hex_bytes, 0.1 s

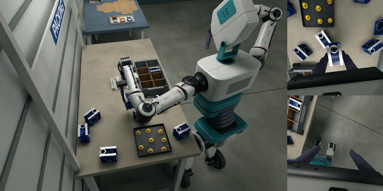R 493 709 1233, 0 100 0, 90 0 44, 128. L -108 870 876, -1 100 0, -95 -1 -32, 55. Base. Camera 1038, -1 70 72, 100 1 0

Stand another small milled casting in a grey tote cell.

80080080080080080000074B6C97F17F37FF683A6C800800800
